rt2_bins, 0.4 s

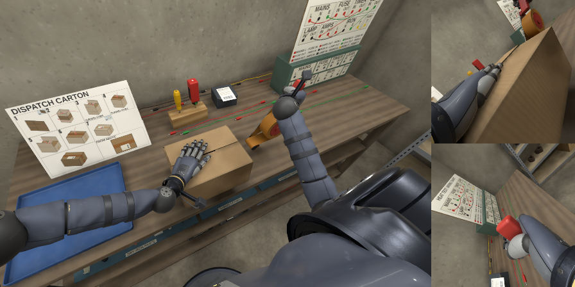R 524 -593 290, 93 -34 -15, -37 -85 -37, 0, tips 12 56 103, 20 35 74, 5 35 73, -8 28 72, -15 23 78. L 484 -174 86, 31 -37 -88, -57 67 -48, 30, tips 53 -104 76, 27 -144 96, 5 -154 101, -18 -146 97, -40 -123 85. Base. Head -31 50. Camera 115 -38 709, 55 -32 -77, -51 -86 0

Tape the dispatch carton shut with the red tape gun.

0 128 129 127 129 132 127 255 128 128 128 128 128 128 128 128 128 128 128 128 128 128 128 128 128 128 128 128 128 177 129 128 127 128 129 129 128 128 128 128 128 128 128 127 127 128 128 128 128 128
